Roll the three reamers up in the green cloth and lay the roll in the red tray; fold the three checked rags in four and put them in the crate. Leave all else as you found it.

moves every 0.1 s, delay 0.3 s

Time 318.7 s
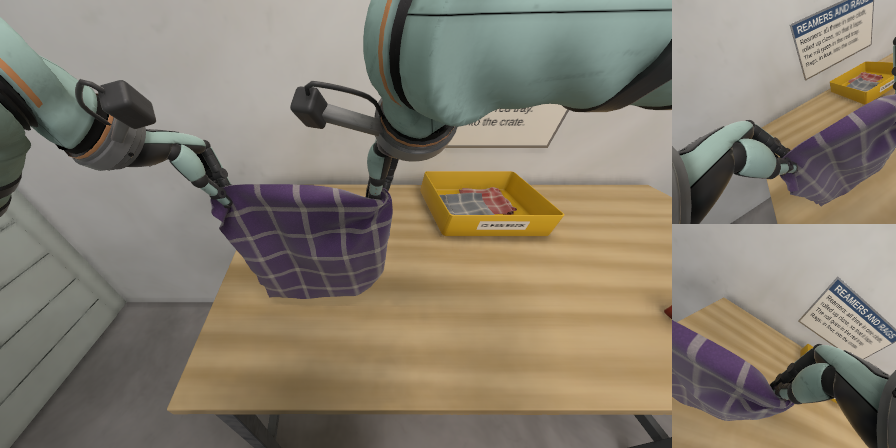C539 R512542318486599504528500596000t512538605i518542606m504539606e586501283 L463542318538593500499500400000t514462605i519455606m503462606e391551285 E500530

R513505492499512499500 L511501493
R513504492499512498500 L512501492
R513504492499512498500 L512501491e506498505
R513505492500512499500 L511501491500499500500e508499506
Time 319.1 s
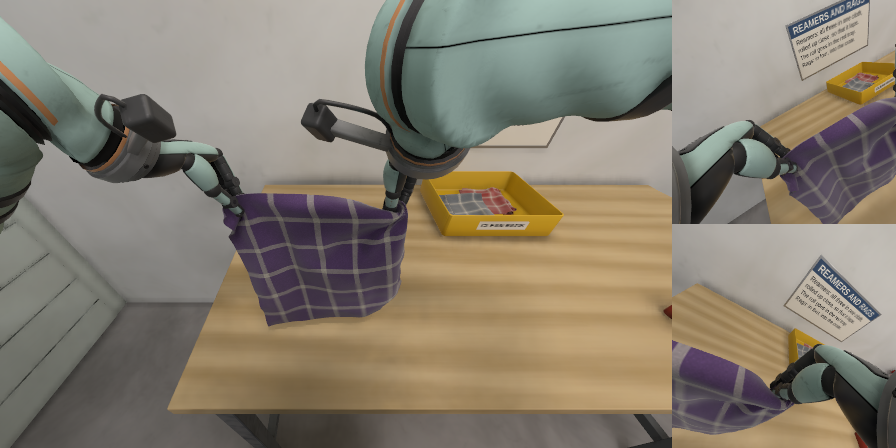C539 R518545315489599505545501590000t513538605i518542606m504539606e586497280 L468543315538593500500500400000t514462605i519455606m503462606e392549286 E500530

R512505492500512499500e495487489 L511501492e507498506
R512505492499513499500e493484486 L512502492
R513505492499513499500e493486487 L511501492
R513504492499512498500 L511501492
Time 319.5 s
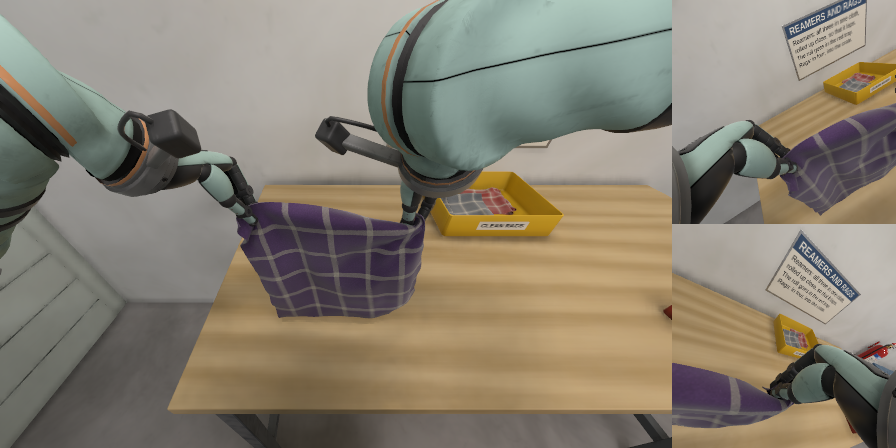C538 R524548312491599506560501580000t513538605i518543606m504539606e586494276 L473545312537593500500500400000t514462605i519455606m503462606e395547288 E500530

R512504492499512498500 L512501492
R512505492499512499500e492488489 L511501492
R510504494499509499500e490486486 L509501493
R507501495500506499500e492490490 L506500494
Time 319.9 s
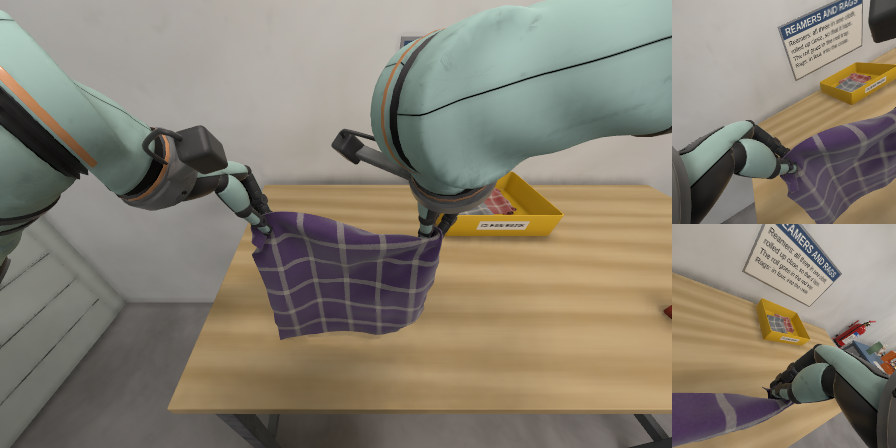C538 R529550309494600506575500567000t513538605i518543606m504539605e583487270 L478546309537593500500500400000t514462605i519455606m503462606e398544290 E500530

R503499497500504500500e495496496 L503499497
R501499498
hold
hold
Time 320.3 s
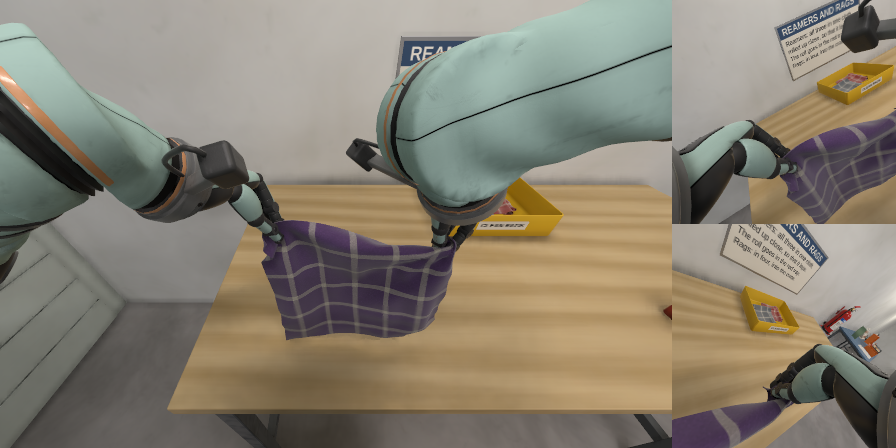C538 R533552307496600506582500557000t513538605i518543606m504538605e580482265 L481547307537593500500500400000t514462605i519455606m503462606e400542292 E500530

R500498499
hold
hold
hold
